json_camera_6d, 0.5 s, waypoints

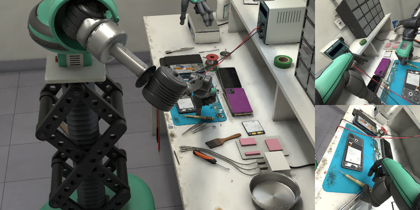R 155 21 1849, 4 81 58, 21 -57 79, 13, tips 17 28 106, 18 67 108, 6 44 74, -10 40 66, -21 39 59. L 141 -309 1906, 12 93 35, -80 -12 59, 96, tips 15 12 123, 24 -105 124, 6 -106 125, -10 -40 69, -22 -38 62. Base. Camera 1888, -1 -81 -58
{"right": {"position": [0.155, 0.021, 1.849], "rotation": [-0.976, -0.088, 0.199, 0.213, -0.573, 0.791], "gripper": 0.013, "thumb": [0.017, 0.028, 0.106], "index": [0.018, 0.067, 0.108], "middle": [0.006, 0.044, 0.074], "ring": [-0.010, 0.040, 0.066], "little": [-0.021, 0.039, 0.059]}, "left": {"position": [0.141, -0.309, 1.906], "rotation": [-0.591, 0.354, -0.725, -0.798, -0.121, 0.591], "gripper": 0.096, "thumb": [0.015, 0.012, 0.123], "index": [0.024, -0.105, 0.124], "middle": [0.006, -0.106, 0.125], "ring": [-0.010, -0.040, 0.069], "little": [-0.022, -0.038, 0.062]}, "base": [0.000, 0.000, 0.000]}

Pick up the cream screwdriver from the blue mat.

{"right": {"position": [0.149, 0.053, 1.869], "rotation": [-0.980, -0.079, 0.184, 0.196, -0.574, 0.795], "gripper": 0.012, "thumb": [0.017, 0.028, 0.105], "index": [0.017, 0.067, 0.107], "middle": [0.006, 0.044, 0.074], "ring": [-0.010, 0.040, 0.066], "little": [-0.021, 0.039, 0.059]}, "left": {"position": [0.141, -0.310, 1.906], "rotation": [-0.591, 0.353, -0.725, -0.798, -0.121, 0.591], "gripper": 0.096, "thumb": [0.015, 0.012, 0.123], "index": [0.024, -0.106, 0.124], "middle": [0.005, -0.106, 0.125], "ring": [-0.010, -0.040, 0.067], "little": [-0.021, -0.038, 0.060]}, "base": [0.000, 0.000, 0.000]}
